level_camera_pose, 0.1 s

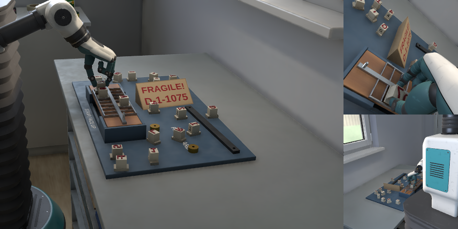R -176 454 1217, 0 100 0, 95 0 30, 10, tips 15 28 124, 15 61 126, 7 45 62, -10 42 56, -22 42 51. Base. Camera 548, 2 41 91, 100 -5 0
R456614554500600500595500530010t500500500i500500500m500500500r500500500l500500500 B500500500

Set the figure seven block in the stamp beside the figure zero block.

R456614555500600500595500530000t501514496i502486496
